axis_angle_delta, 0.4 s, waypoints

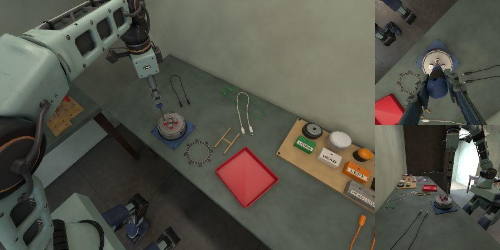R 521 131 252, -1 0 -100, 45 89 0, 31. Base. Camera 316 -253 689, 35 41 -84, 66 -75 -9

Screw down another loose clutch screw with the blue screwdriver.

position: -0.1 0.0 -0.4; rotation: 0.00 0.00 -1.00 36.7; gripper: 2.3
base: 0.0 0.0 0.0
